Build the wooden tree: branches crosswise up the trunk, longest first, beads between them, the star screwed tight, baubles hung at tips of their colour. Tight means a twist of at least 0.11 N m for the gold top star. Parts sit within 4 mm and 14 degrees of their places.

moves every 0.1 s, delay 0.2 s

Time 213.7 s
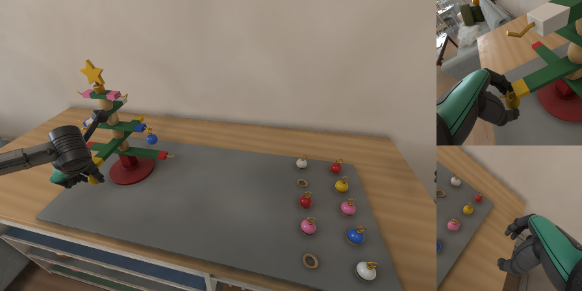C538 R617584314500600500526500597048t515515624i524578626m506578625r490540566l478539559e627543208 L410601345507596528597500475030t514477625i524432625m507432625r490458557l478458551e377539262 E514530

L499494492t500505500i500495500m500495500r500500501l500500501
Re500500500 L498487485501502500500t500508500i500491500m500492500r500501502e496484487
L499482480500504500500m500493500r500502506l501502505e494484478
L504466480501509500500t501503500l500501503
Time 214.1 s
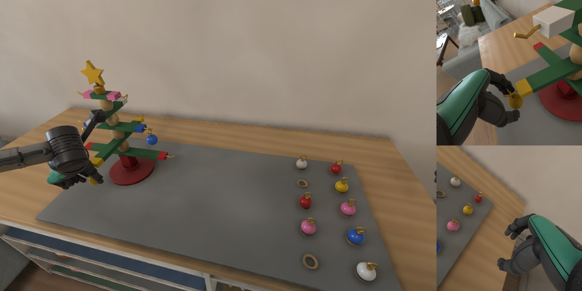C538 R617585315500600500526500597048t515515624i524578626m506578625r490540566l478539559e627543208 L409600343506596528597501474038t514480625i524428625m507427626r490458557l478458552e377534261 E514530

L510453481500515501500
L517447488500520502500r500500502l500500502
L521444494500524503500r500500502
L523442497500526503500r500500502
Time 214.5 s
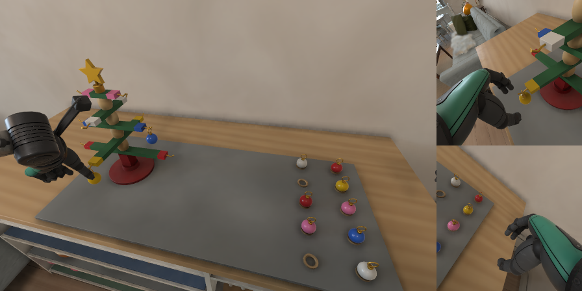C538 R617584314500600500526500597048t515515624i524578626m506578625r490540566l478539559e627543208 L412585336510596527591502459048t515485625i524422625m507422626r490460563l478460555e375525251 E514530

L523442498501526503500r500500502l500500502
L523442498501526502500
L523441497501526502500
L523442497500525502500l501501501
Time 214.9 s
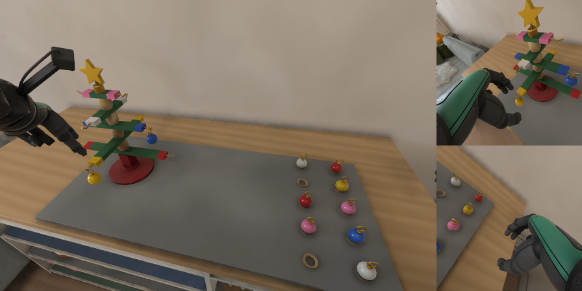C538 R617584314500600500526500597048t515515624i524578626m506578625r490540566l478539559e627543208 L422561335515596523570506429048t515485625i524422625m507422626r490460565l478460558e376517242 E514530

L523443498500525502500
L523448498501525502500
L525457498501524502500
L531479497500524502500
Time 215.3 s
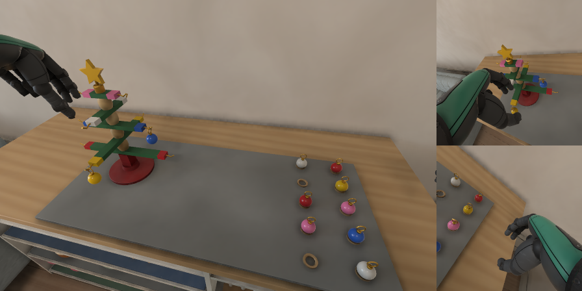C538 R617584314500600500526500597048t515515624i524578626m506578625r490540566l478539559e627543208 L432537333519597517539508408048t515485625i524421625m507421626r490460566l479461559e375520243 E514530

L538503496500524502500e507531539
L544521496501524502500e507523527
L549530495501524502500e508522523
L551535494500525502500e512524526
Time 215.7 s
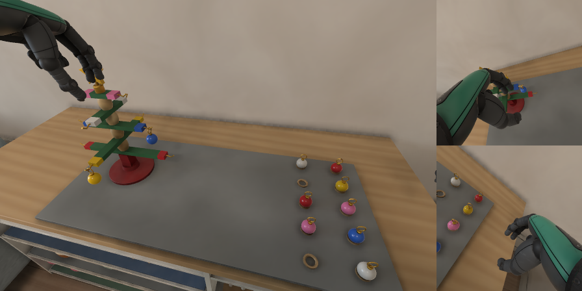C538 R617584314500600500526500597048t515515624i524578626m506578625r490540566l478539559e627543207 L446532331520597511504510401048t515485625i524422625m507421626r490460566l479461559e377532260 E514530

L551536495500525502500e515528528
L551537495500525502500e519531529
L551536494501525502500e524532529
L551535494501525502500
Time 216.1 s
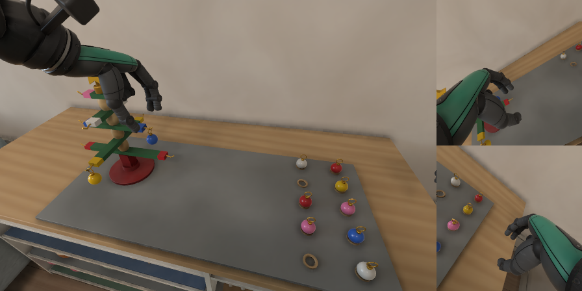C538 R617584314500600500526500597048t515515624i524578626m506578625r490540566l478539559e627543208 L468547329519598503467509406048t515485625i524422625m507421626r490460566l479461559e382543272 E514530

L551536494500525502500
L551536494500524502500
L551536494501524502500
L550536494501525502500
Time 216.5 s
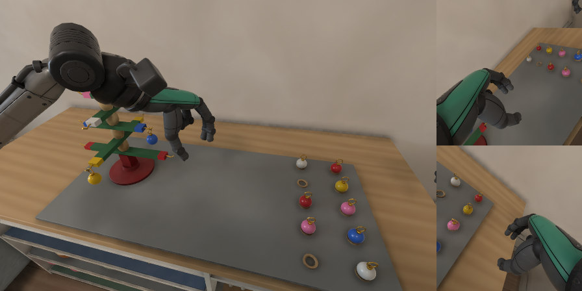C538 R617584314500600500526500596048t515515624i524578626m506578625r490540566l478539559e627543208 L490562326515599496434508425048t515485625i524422625m507421626r490460566l479461559e394556284 E514530

L550536494501525502500
L551536495501524501500
L551536495501524501500
L551537494501524502500
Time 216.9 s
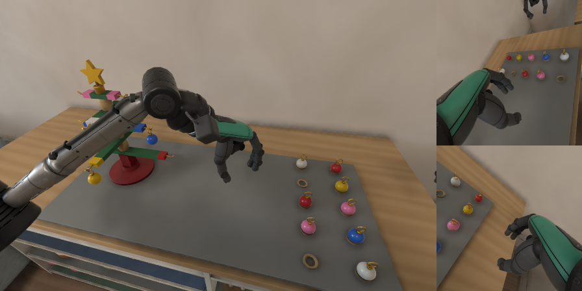C538 R617584314500600500526500597048t515515624i524578626m506578625r490540566l478539559e627543208 L511578323510599492411505454048t515485625i524422625m507421626r490460566l479461559e410567293 E514530

L551536494501525502500
L551536494500525502500
L550536494500524502500
L545536495501521502500
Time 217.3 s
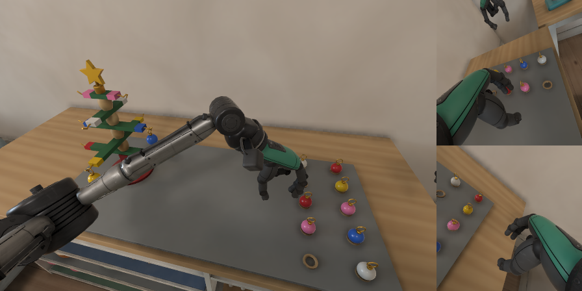C538 R617584314500600500526500597048t515515624i524578626m506578625r490540566l478539559e627543208 L533593321504599490401503490048t515485625i524422625m507421626r490460566l479461559e430573299 E514530

L538534496501518501500e543497501
L525526498501512500500e528496501
L512517500501506500500
L503509501
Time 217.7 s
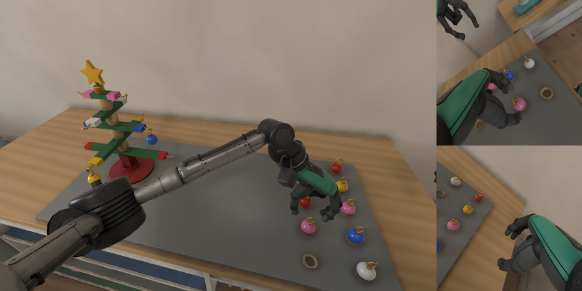C538 R617585314500600500526500597048t515515624i524578626m506578625r490540566l478539559e627543208 L551608318498599490402500521048t515485625i524421625m507421626r490460566l479461559e451573300 E514530

L500503500
hold
L500500500500500500500
hold
